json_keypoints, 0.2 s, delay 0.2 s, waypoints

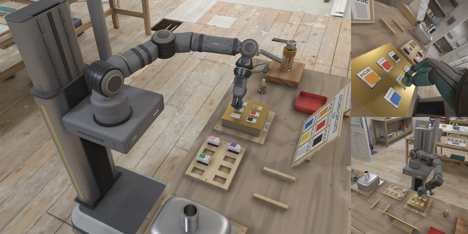R 467 239 70, 1 -1 -100, -1 -100 1, 0, tips 12 49 100, 19 36 101, 4 36 101. Base. Camera 670 -628 787, -36 66 -66, 89 45 -4
{"arm": {"points": [465.7, 240.0, 189.9, 466.7, 249.4, 69.9, 466.6, 229.4, 70.0], "thumb": [11.9, 48.6, 100.3], "index": [19.0, 36.1, 100.8], "middle": [3.5, 36.1, 100.7]}, "base": [0.0, 0.0, 0.000]}

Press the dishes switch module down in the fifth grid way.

{"arm": {"points": [466.2, 237.6, 173.8, 466.0, 247.6, 53.7, 466.1, 226.9, 53.8], "thumb": [16.0, 64.9, 88.2], "index": [16.3, 24.1, 94.8], "middle": [3.5, 32.9, 99.1]}, "base": [1.0, 0.1, 0.000]}
